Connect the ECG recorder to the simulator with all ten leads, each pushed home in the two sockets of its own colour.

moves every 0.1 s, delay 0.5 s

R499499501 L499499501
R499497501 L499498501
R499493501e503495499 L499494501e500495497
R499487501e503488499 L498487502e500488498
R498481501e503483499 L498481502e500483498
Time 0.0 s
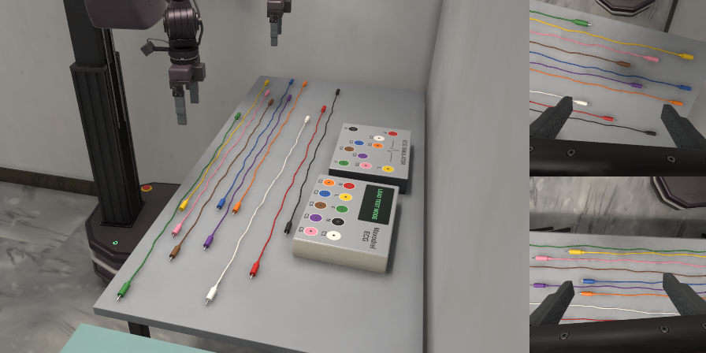C532 R452633536500600500512500599110e386529553 L507626656500600500513500599110e475543721

R498477502e502481500 L499477502e500481497
R499474502e502479500 L499474501e499479496
R499476501e502480500 L499477501e500480496
R499478501e503481499 L499480501e500481497
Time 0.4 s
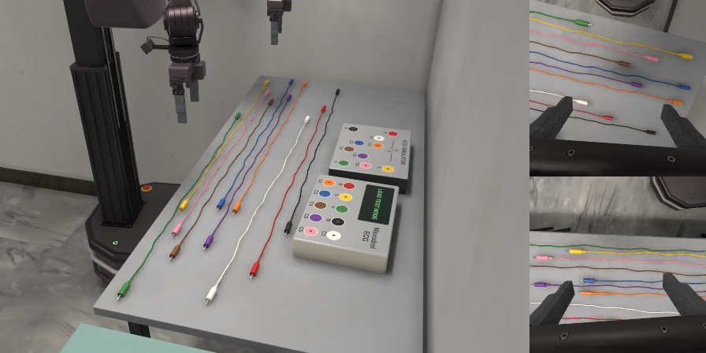C532 R452631536500600500512500599110e386528553 L507624655500600500513500599110e475542721

R499480501e503481499 L499480501e500481497
R499479501e503481499 L499479501e500480497
R498478501e503481499 L499479502e500481497
R498479502e503481499 L498480502e500481497
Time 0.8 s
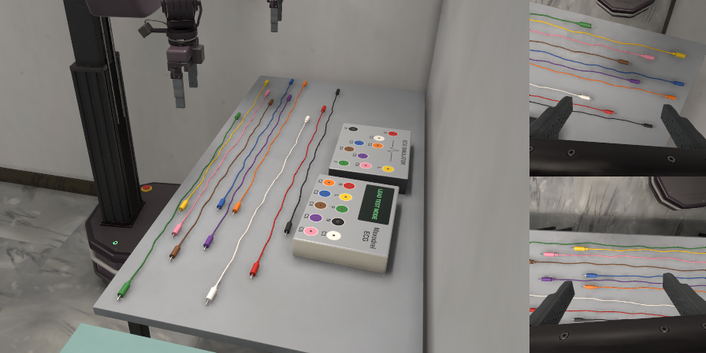C532 R452621536500600500512500599110e386520553 L507614656500600500513500599110e475533721

R499480502e503481499 L498480501e500481497
R499479501e504481499 L499479501e500481497
R499479501e503481499 L499479501e500481497
R499480501e503482499 L499480502e500482497
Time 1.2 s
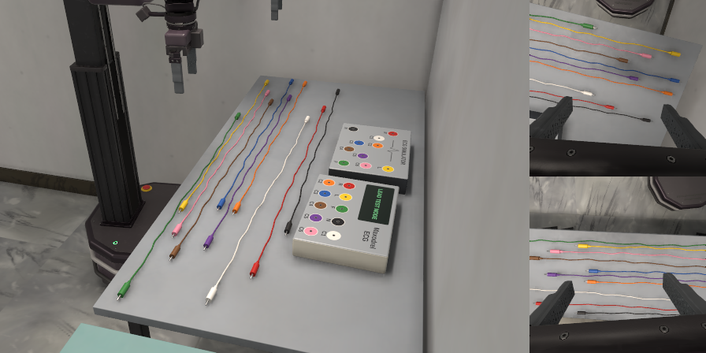C532 R452612536500600500512500599110e386511553 L507605655500600500512500599110e475524721

R499481501e503483499 L499482502e500483497
R498480501e503483499 L499481501e500483497
R498481502e503482498 L498482501e501483497
R499481502e504481498 L498481502e501482497
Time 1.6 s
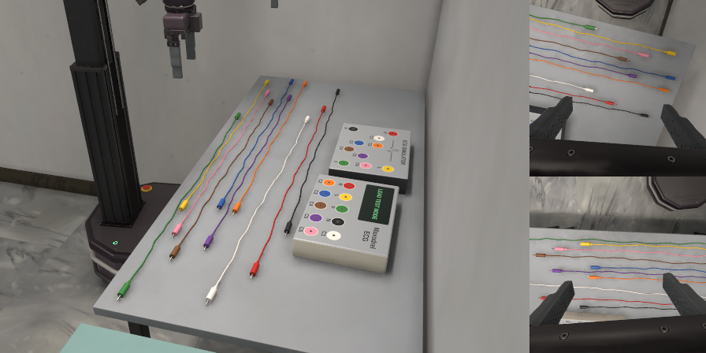C532 R452603536500600500512500599110e385502553 L507596655500600500513500599110e475515721

R499483501e505482498 L499483502e501482497
R499487501e504487497 L499488501e501486497
R498493501e504494498 L499494501
hold
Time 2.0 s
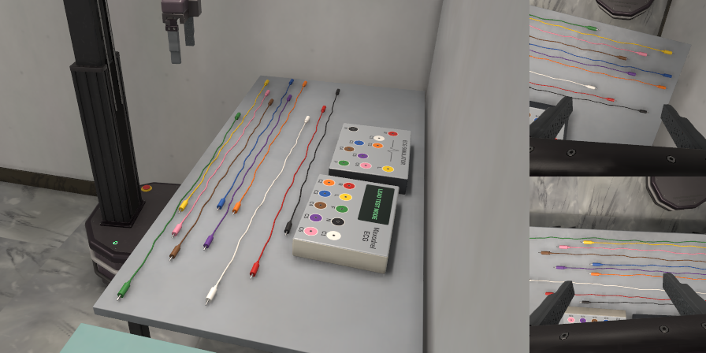C532 R452595536500600500512500599110e385493554 L507588655500600500512500599110e475507721

hold
R499498502
hold
L498499502
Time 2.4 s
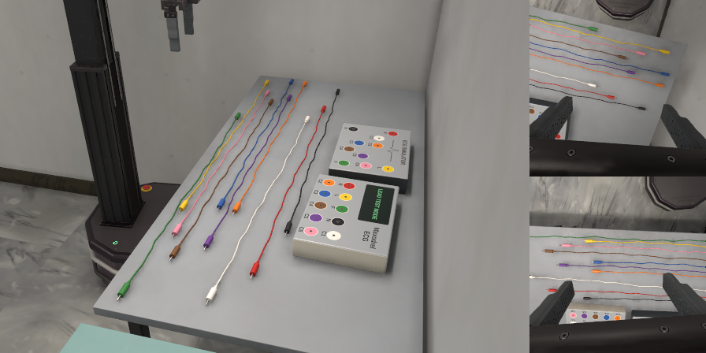C532 R452589536500600500512500599110e386486553 L507582655500600500513500599110e475499721

B502498499
B506492495
B511483490
B517475486
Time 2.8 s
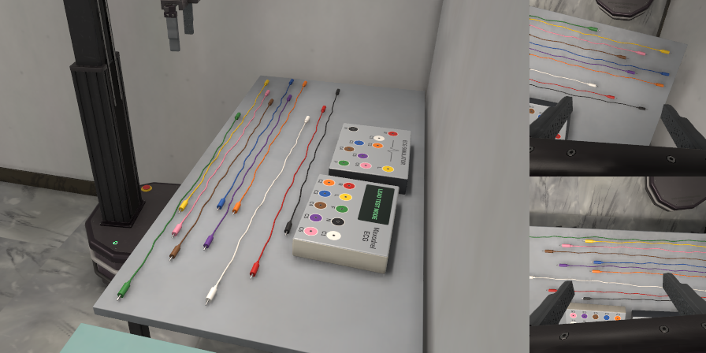C532 R452589536500600500512500599110e386485553 L507582655500600500513500599110e475499721

B522469482
B526463479
B529457475
B532453473
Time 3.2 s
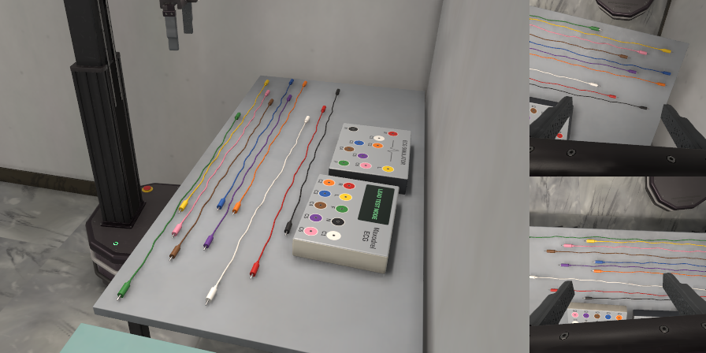C532 R452588534500600500513500599110e386485551 L508582653500600500513500599110e476499719

B534450471
B535448470
B536447469
B536446469
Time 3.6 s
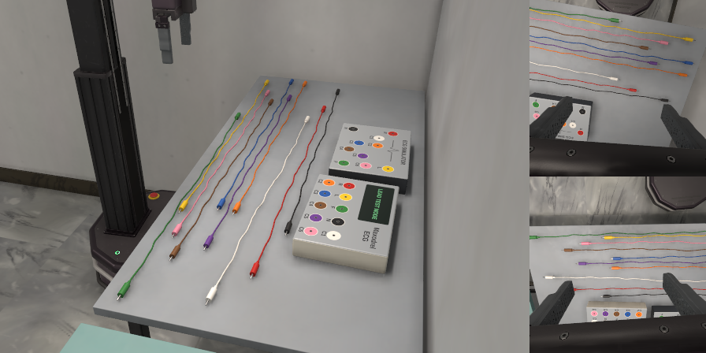C532 R452589513500600500519500598110e387485537 L515582629500600500519500598110e486499700

B536448470
B534450472
B531454474
B528459476
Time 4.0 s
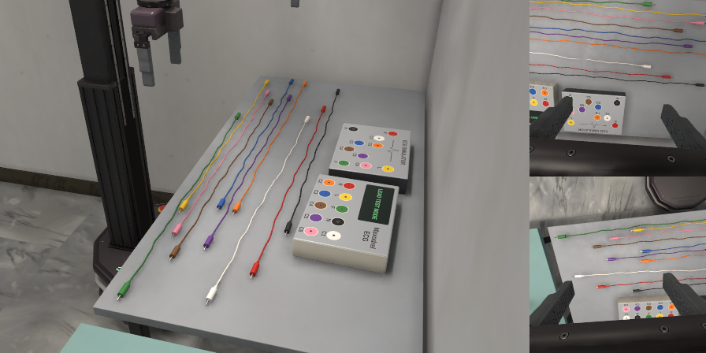C532 R449589483500600500528500596110e386485513 L522582593500600500528500596110e499499667

B525465479
B521470482
B516477487
B510485491
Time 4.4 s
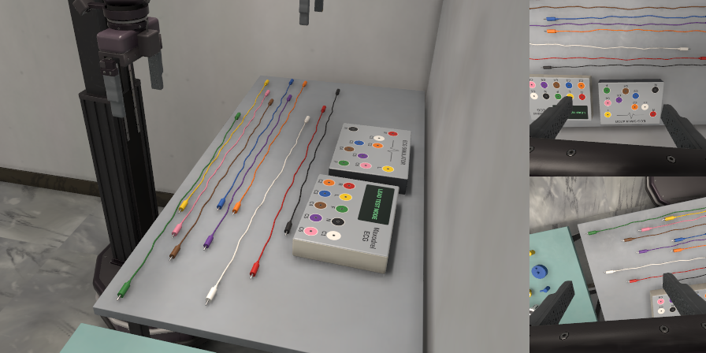C532 R444589453500600501536500593110e384485489 L526582555500600500537500593110e510499631

B505493495
hold
hold
hold
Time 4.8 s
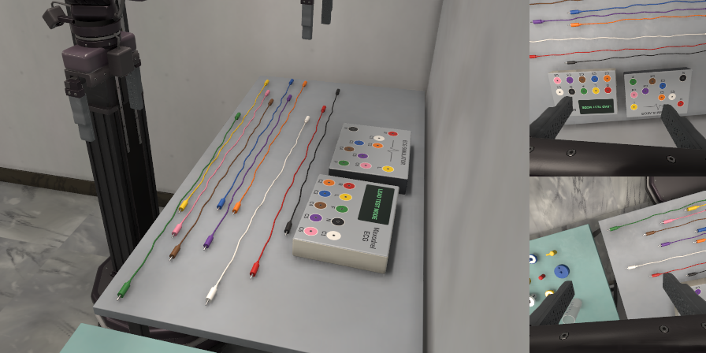C532 R438589433500600500542500591110e380485472 L527582530500600500542500591110e516499606

hold
hold
hold
hold
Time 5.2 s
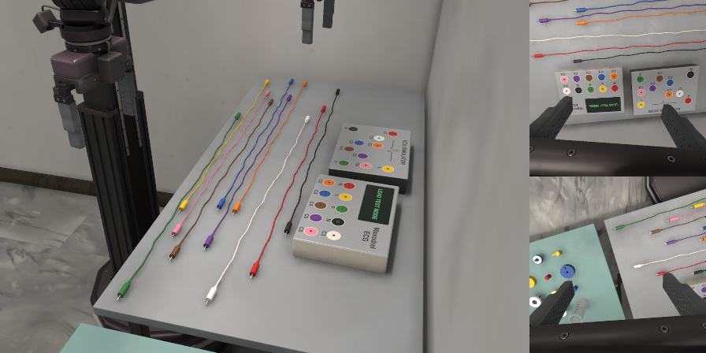C532 R437589430500600500543500590110e379485467 L527582526500600500543500590110e517499599

hold
hold
R499499504500499500460 L499500505499501500460
R500505505499495498460 L498506510495504502460e507501517
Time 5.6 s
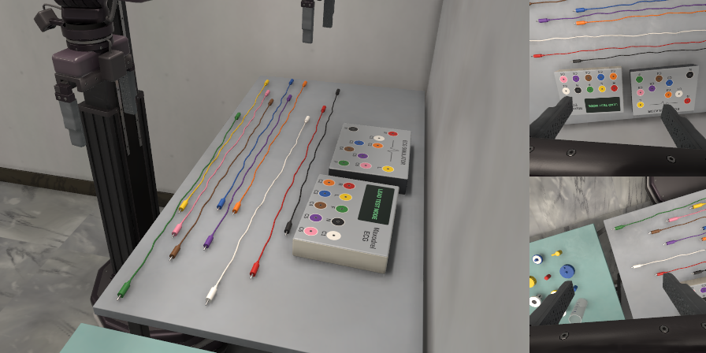C532 R437589430500600500543500590110e379485467 L527582526500600500543500590110e517499598

R502512507497490496460 L496513519489508503460e516506541
R504518513495486495460 L494520534484511503500
R505523518494483495460 L492526545481514503500
R506527520493482495460 L491530550480515502460
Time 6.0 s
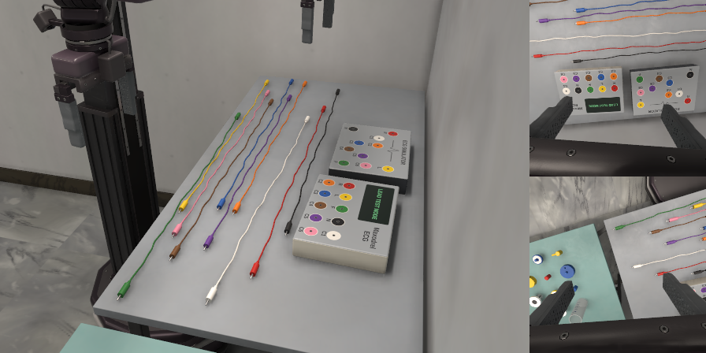C532 R437589430500600500543500590110e379485467 L527582526500600500543500590110e517499599

R505528518492482495460 L490531549480515500460
R504529516492482496472 L489530547480516497460e483529579
R504529515492482497500 L489530546481516494463e473526573
R505529516491482497500 L490530546484515490500
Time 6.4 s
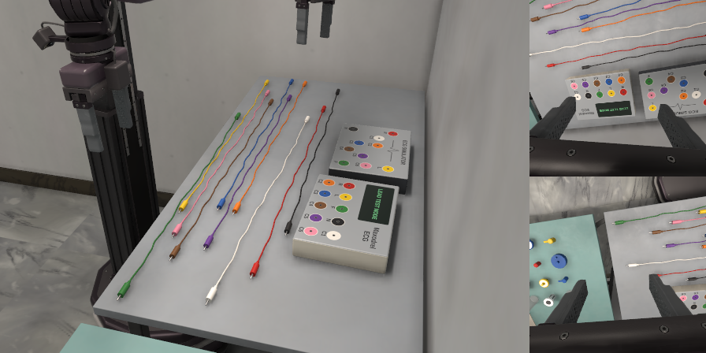C532 R438596433506600496527502596070e377486467 L525589536495598483555517582095e523502617

R505528516490482498500 L490531547486515486500
R506528517489483500500 L490531547491514482500
R505528518489484502500 L491531548497512479500
R506528517489484504500 L491531547505511478500
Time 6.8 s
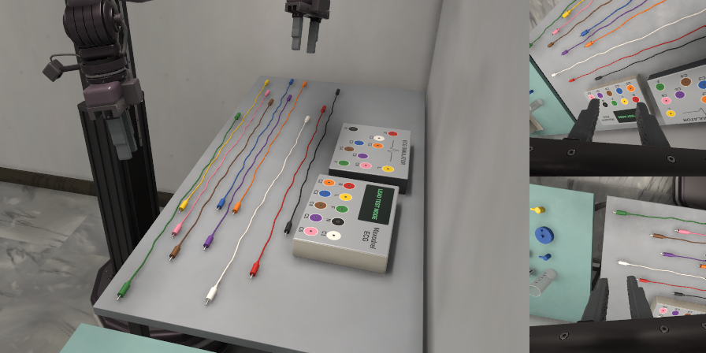C532 R441609441514598487500513599023e375490465 L521603557490589456573537558037e522515654

R506529516488485506500 L490531547512509480500
R505529515488486508500 L490530546517508483500
R505528515489487510500 L491530546520507486500
R505528516490487512500 L491531547522507490500
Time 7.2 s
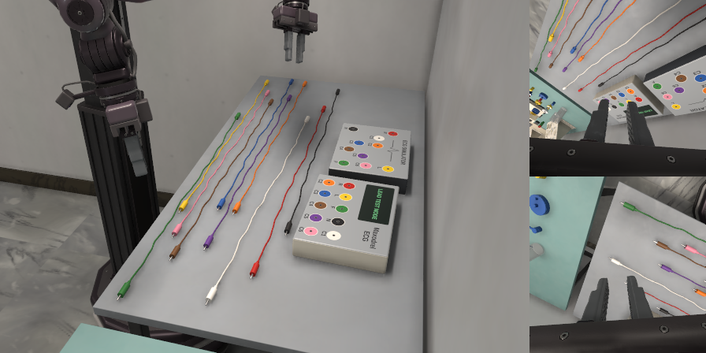C532 R444621448520595477475527593023e377498460 L517616577498582443590526535022e505526681

R505529516491488513500 L491531547524507493500e506505495
R506529517492488514500 L491531547524507495500
R506529517493488515500 L490533549526507497500
R506530516495488515500 L491532547525507499500
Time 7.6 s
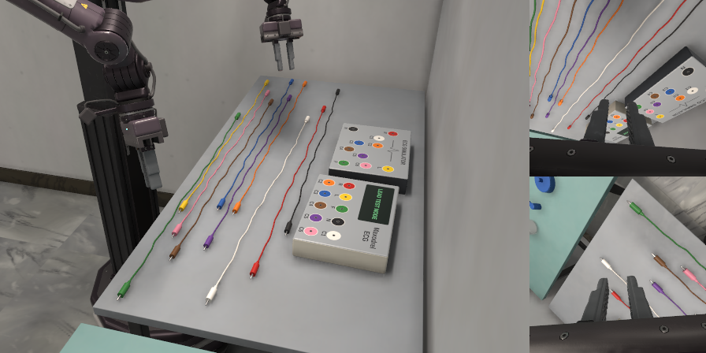C532 R446634455517592465451538579023e376522455 L513630598515590458597494523022e491529691

R505530515496488515500 L491533545524507502500
R504530514496487515500 L491535543524507503500
R504530513497487515500 L491535542525508504500
R503528511498487515500 L492533538524508506500
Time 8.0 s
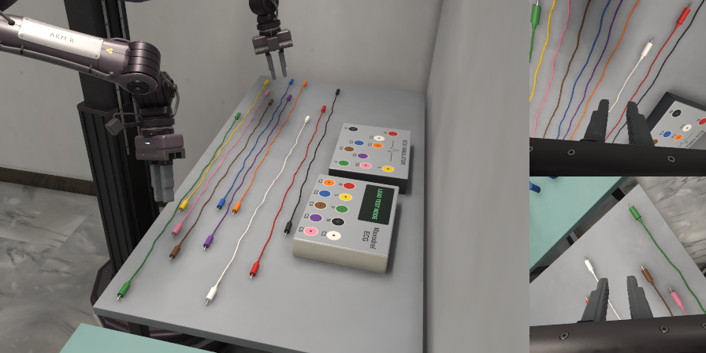C532 R449647462505590456430535562023e376555462 L509644618522597490597479508022e493531690

R502524510498487514500 L493529532523507507500
R501517506499489511500 L495521523519505506500
R500511504500491508500 L496513514515504505500
R499505502500495504500 L497506507508502503500
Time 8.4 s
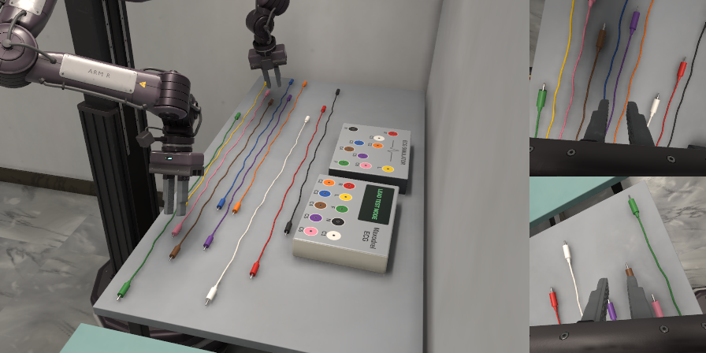C532 R451661468494587450413520545023e386574470 L505659637520595523598482489022e504539680

hold
hold
L499499500500500500500
hold
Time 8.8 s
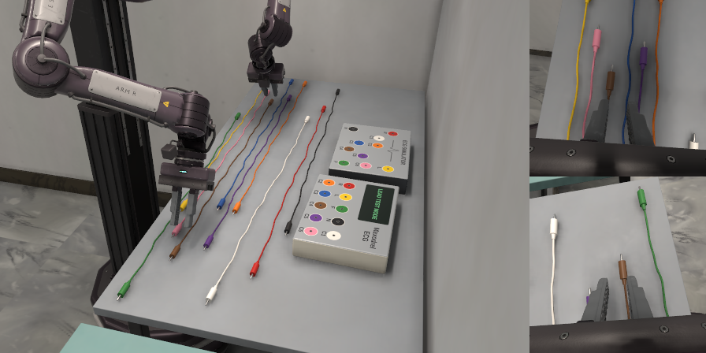C532 R453670472486583447404502528023e396581475 L503671650515586549597497476022e512553663

R499501499499500500500 L500501501501500500500
R495506492494501502500 L500506512507500498500
R491512485489501503500 L500511523512501497500
R491517486488501504500 L500515522513501497500
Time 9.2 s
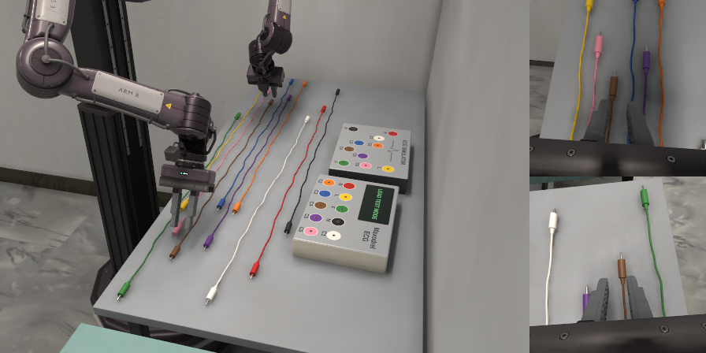C532 R453671472486583446403500525023e398581475 L503671651514584553597500474022e513556659

R494519490489501503500 L500517515511500497500
R497515496494500501500 L499514507506500498500
R498510498 L499510502502500499500
L499505501
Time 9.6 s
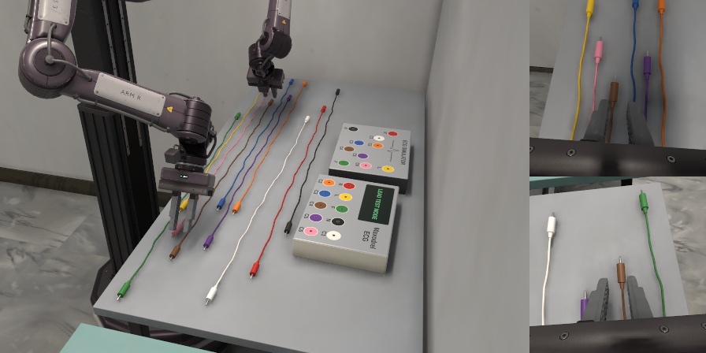C532 R452673470484579441404500526023e399581475 L503673654516579559597500474022e513559657

R499501501
hold
hold
hold
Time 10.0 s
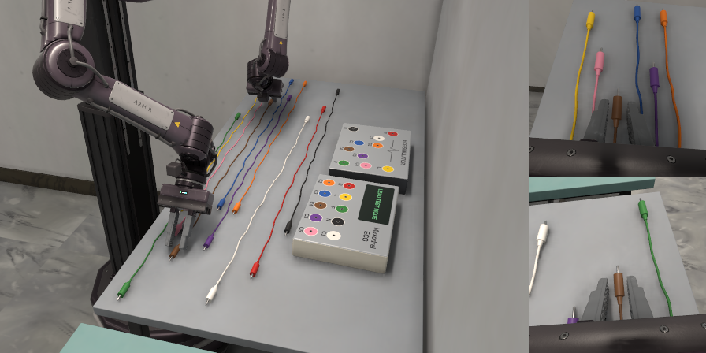C532 R450680466481571432404500527023e406582476 L503680660518571568596500474022e511568648

hold
R499499500 L499499500
hold
R498499500
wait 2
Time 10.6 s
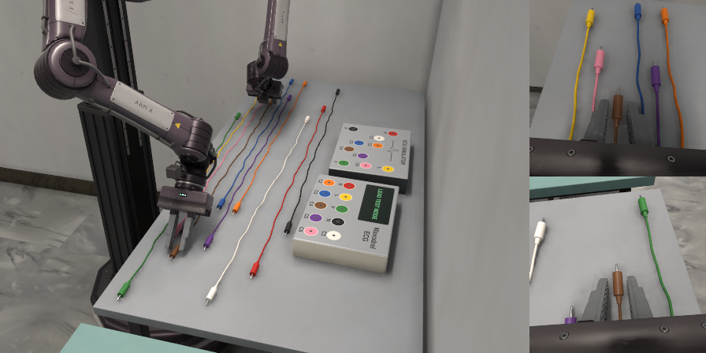C532 R450681466481571432404500527023e407582475 L503681660518571568596500474022e510569648

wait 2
R500501501 L499500500
R499502501 L499501500
R499502500 L499502500
R499501500
R500501500 L499501501
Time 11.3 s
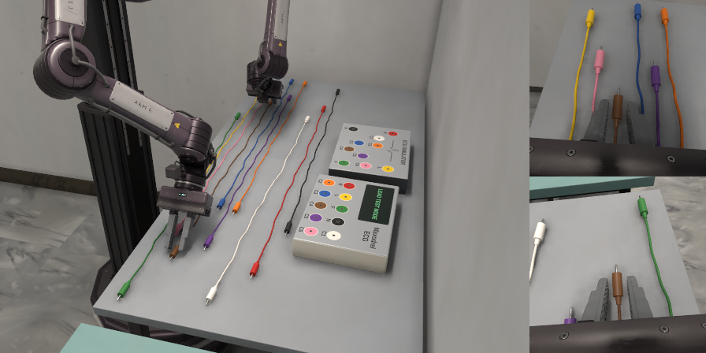C532 R449681466481571432404500527023e407582475 L503681660518571568596500474022e510569648

R499501500 L499501501
R499501500 L499501500
L499501500
R499502501 L499501500
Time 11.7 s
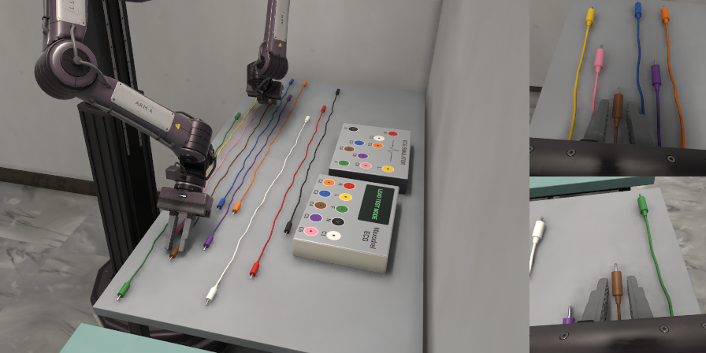C532 R449682466481571432404500527023e408582475 L503682660518571568596500474022e510570647

hold
hold
R499502500
R499502500500500500478 L500501500500500500478
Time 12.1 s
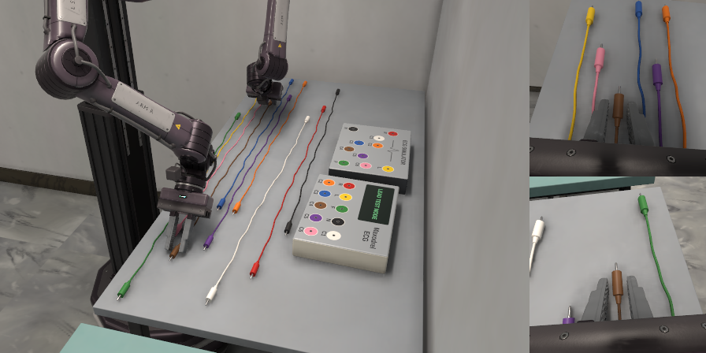C532 R449682466481571432404500527023e408582476 L503682660518571568596500474022e510570647

hold
R499502500501500500500
hold
hold
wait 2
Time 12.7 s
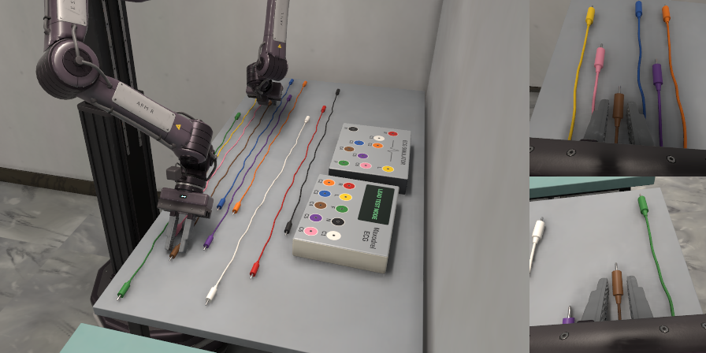C532 R449682466481570431404500527023e408582476 L503682660519570569596500474022e510570647

hold
hold
hold
R498493501 L498490500
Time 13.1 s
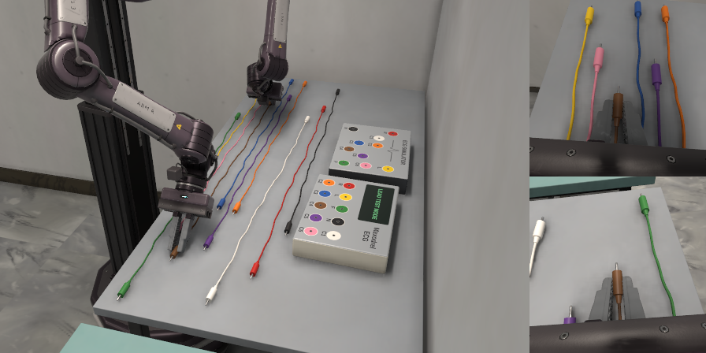C532 R450682466481571432404500527012e408582476 L503682660519570569596500474012e510570647

R499483501501500499500 L500478497499500501500
R506469502503500494500 L507465488493499501500
R513462505505499489500 L512458477487498503500
R521461507508500484500 L516460467482496504500
R528465510511501480500 L520467460478495504500
R533471512513501479500 L523473456476494504500
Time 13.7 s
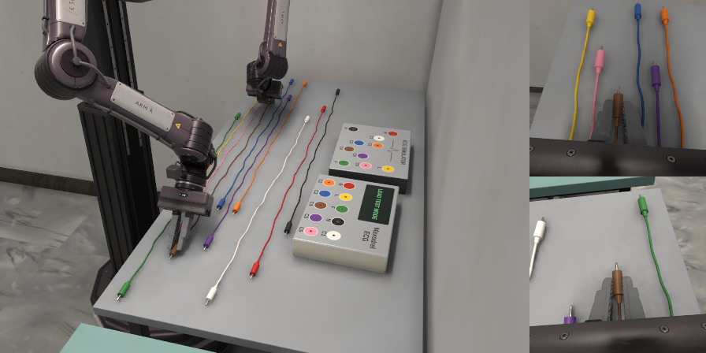C532 R450680466481571432404500527012e407582476 L503679660518571568596500474012e510570648

R536475513514502480500 L524478454476492504500
R538479514515503481500 L525482452477490504500e495480515
R539482514516504482500 L525485451477489504500e497487508
R540484514517505483500 L526487451477488503500e498492505
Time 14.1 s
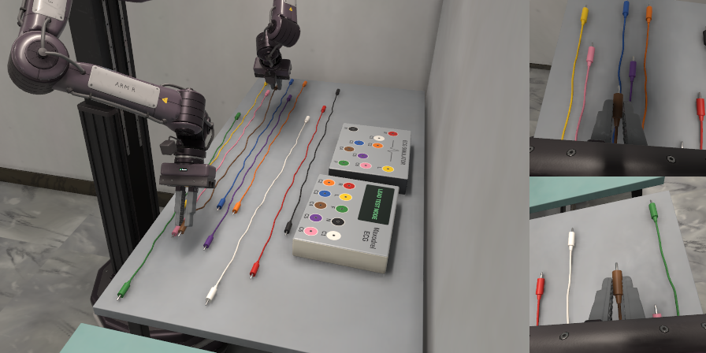C532 R457665468496580440405516528012e398577471 L509663648512584552597499478012e513554661

R541486515518506483500 L525488452478487502500
R541487515518507484500 L525488451479486501500
R541487515518508486500 L525488451480486501500
R541489515519509487500 L525489451480485500500
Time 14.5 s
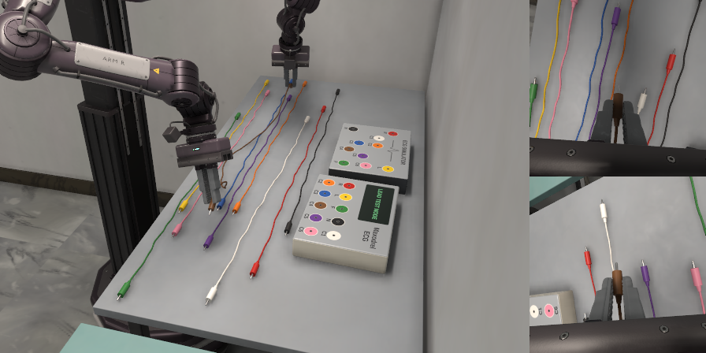C532 R473655474519589458414536537012e395567463 L520654628502598520600500491012e510541672

R541490515519509487500e513509505 L525491451480483498500
R541491516519510488500 L525492451481482497500
R541493516520510489500 L525493451483482496500
R541498516520510490500 L524497450484482494500e507514484
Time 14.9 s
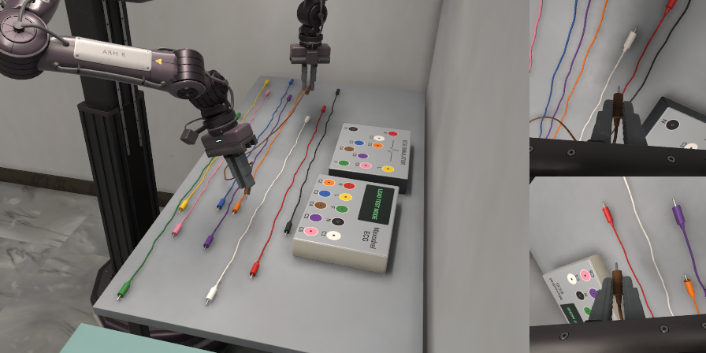C532 R491649481538590479429543556012e395566462 L532648606499599488599503511012e510539674

R540502515520511491500 L524501451485481492500e507517481
R534511512521511493500 L521510457487481489500e504524480
R525518509520510494500 L516518467489481487500e501530479
R514518506517509495500 L509519479492484488500
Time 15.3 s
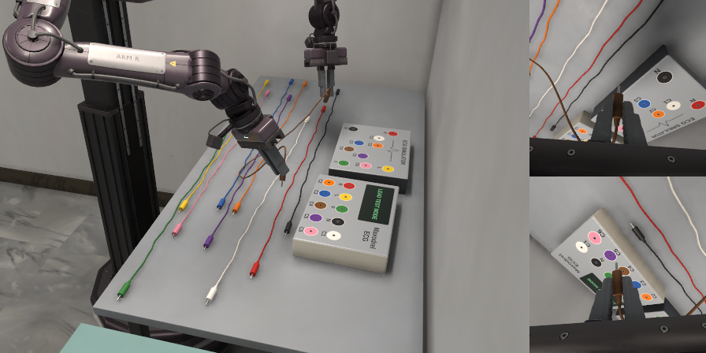C532 R510645487552585498446535577012e400570464 L543645584507592461594507534012e511542671

R505513503513507497500 L503515491495489490500
R500507501507503498500 L499509498498494493500
R499502501502501499500
hold
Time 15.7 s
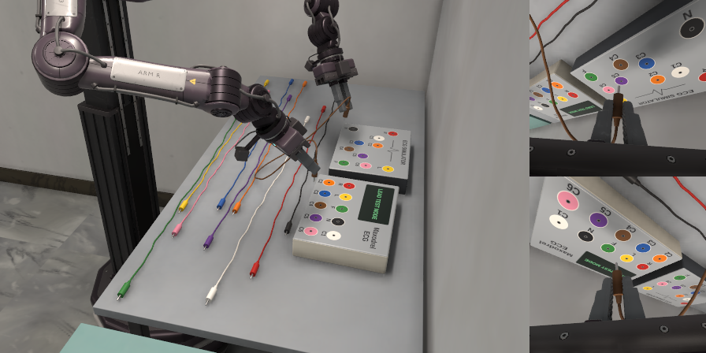C532 R527648493563576514463513592012e408578471 L554647564531579448582505557012e513550664

hold
hold
hold
hold
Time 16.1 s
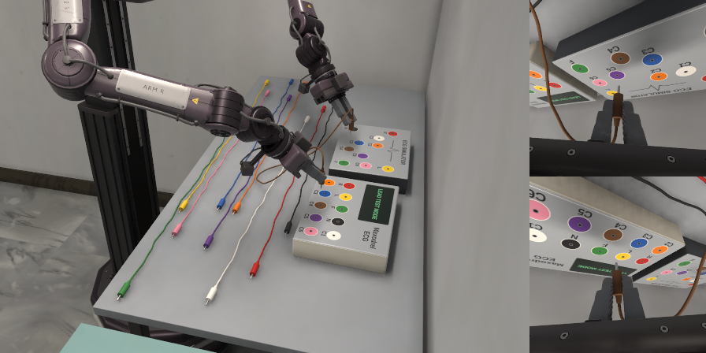C532 R530653494568570521471500596012e410582476 L556652560548571448573500568012e512559659

hold
R498509499 L499509500
R499518498 L499519499
R500521499 L499521499
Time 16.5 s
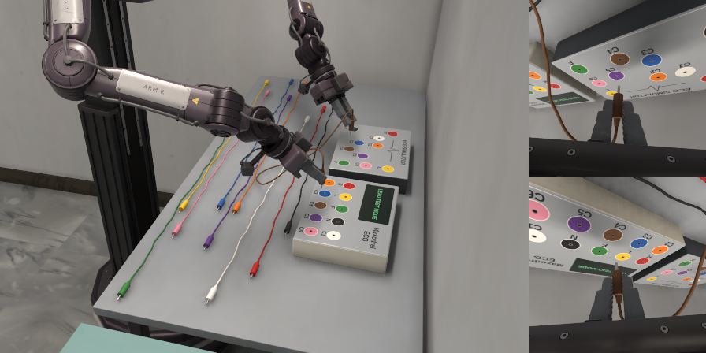C532 R530653494568571521471500596012e410583476 L556653560548571449573500568012e512559659

R500518499 L500518500
R498514500 L499514501
R498510501 L498510501
R498507501 L498507501
R499505501 L498505501
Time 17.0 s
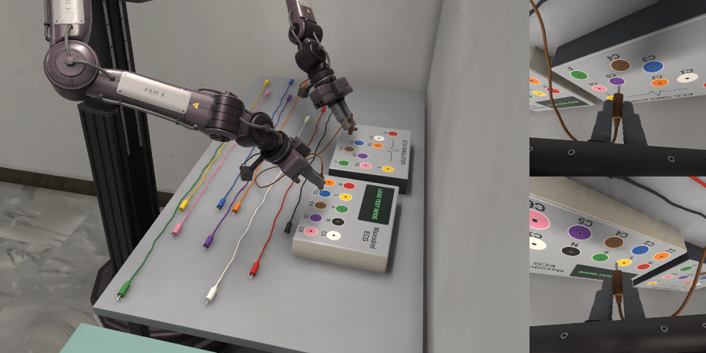C532 R530657494568571521471500596012e411583477 L556657560548571449573500568012e512561657

R499503500 L499503500
hold
hold
hold
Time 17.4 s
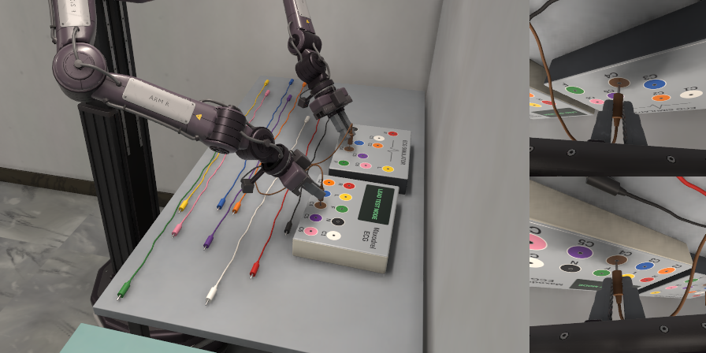C532 R530664494568571521471500596012e413585479 L556664559548571449573500568012e511565654

R498504500 L499503501
R498510500500500501500 L498509501500500501500
R497514500499500502500 L498512501501500501500
R497514500 L498513501
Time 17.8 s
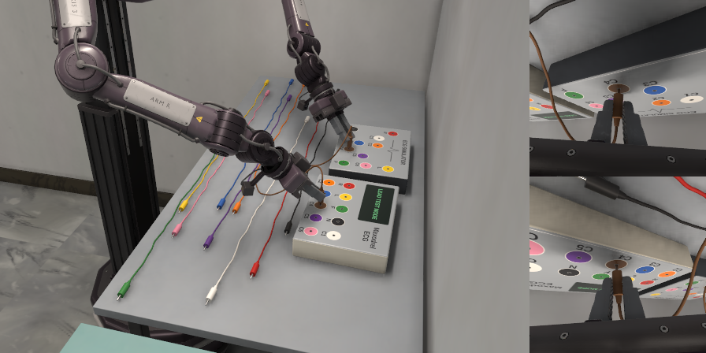C532 R530665494568570521471500596012e413585480 L556665560548571449573500568012e510566653

R497516499499500503500 L498513501502500502500
R496517499 L497514502
R496514499500500505500 L497516502
R496515499
hold
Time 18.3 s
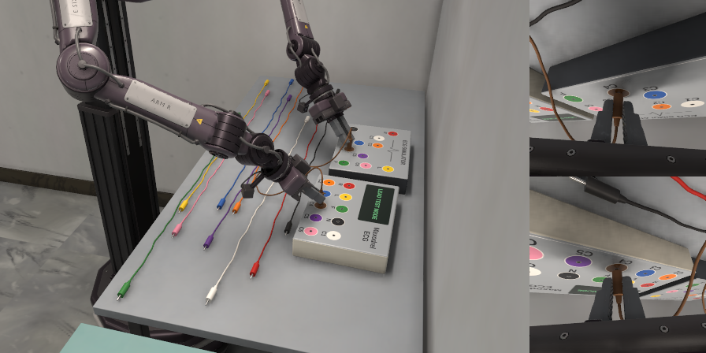C532 R530666494568570521471500596012e414586481 L556667560549571448573500568012e510567652

hold
R497507500499500503500 L498506502
R498501500500500502511 L498499501502501502511
R498499500500500501500 L498497501
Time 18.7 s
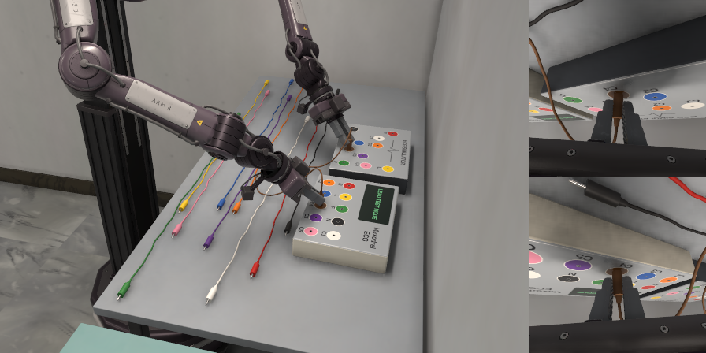C532 R530668494568570521471500596012e416586482 L556667560549570448573500569012e510568651

L498497500501500500500
hold
hold
L499498501
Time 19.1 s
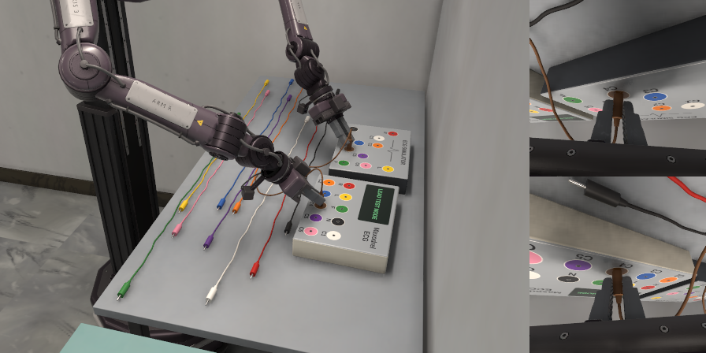C532 R530668494568570521471500596012e415586482 L556667560548570448573500568012e510568651

L499498501
R498496500 L497490503
R496491499499500500500 L495480506
R494486499495497501500 L491467512505497496500e503482517
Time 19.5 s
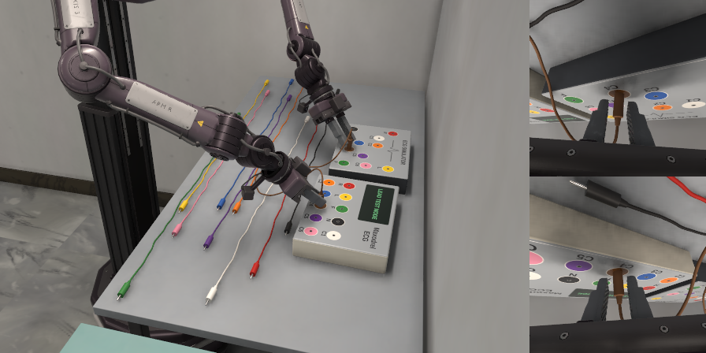C532 R530668494568571521471500596023e414586481 L556667559548571449573500568023e510567653

R492483499490494502500 L488458519511495493500
R492481498485491503500 L490460529516493490500
R492481498483489504507 L494470540520491489500
R493481498482488505500 L499485548522490491500
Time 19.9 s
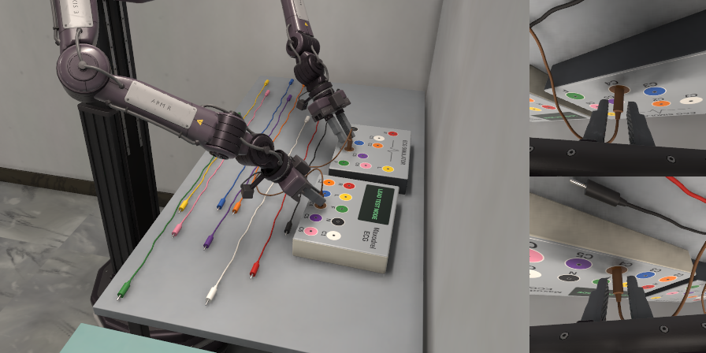C532 R529666493567571521471500596023e413586480 L555662561548571449573500568023e510565656

R492481499482488506500 L503496552523490492500
R492482499482487507500 L504503554524491495500e498500502
R490483499483487508500 L504505554524492499500
R488485500484487507500 L505504551523494505500
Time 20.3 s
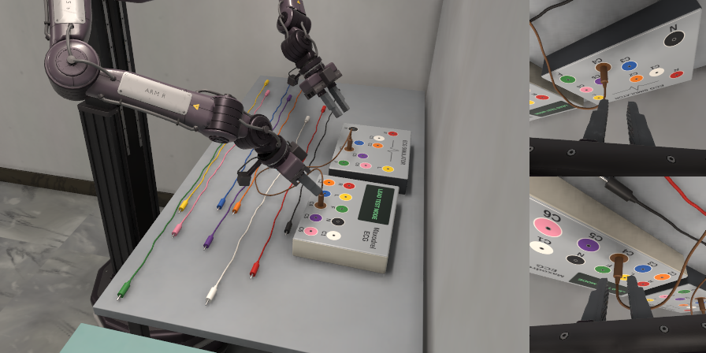C532 R527659493563576515461515591023e411583476 L551648571560573466566479572023e510558663

R485489501485488507500 L504504550521495509500
R484497502485488508500 L504504553519499514500
R485506503485487509500 L504505554517503518500e488509506
R488513504485487510500 L504506555514506521500e497496506
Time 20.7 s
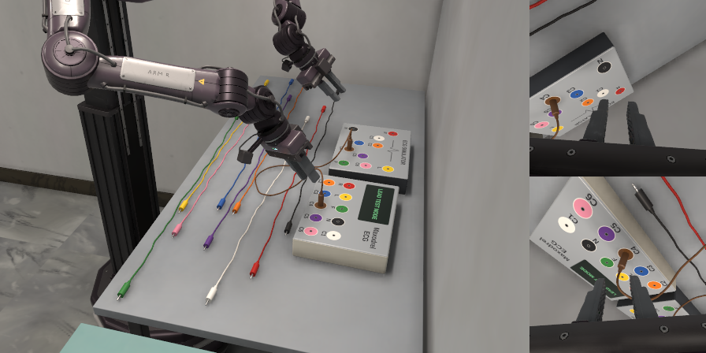C532 R523651492553584504442533575030e412577471 L552646593569572501553449568023e509555667

R490517503485487510500 L505506554512509522500
R492518503485487510500 L505508553510511521500
R492518502485487510500 L504511552509512520500
R493519502485487511500 L503516550509514520500
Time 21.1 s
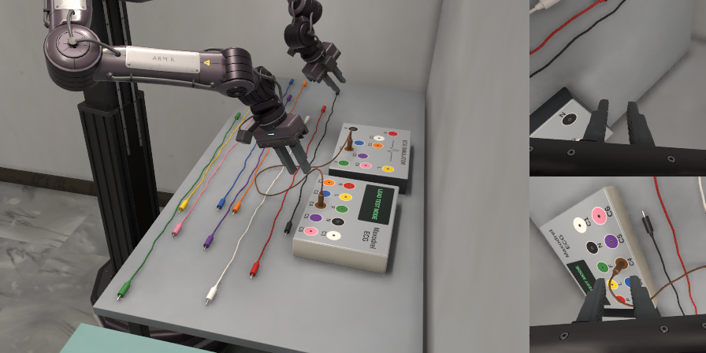C532 R517648492544590493426541553030e415574468 L555648615557578525561440552023e501562671

R494519501485488512500 L503520548509515519500
R495519501485488512500 L504524545509516517500
R495519501485489512500 L503526544510517516500
R495517501485489513500 L503524541511518514500
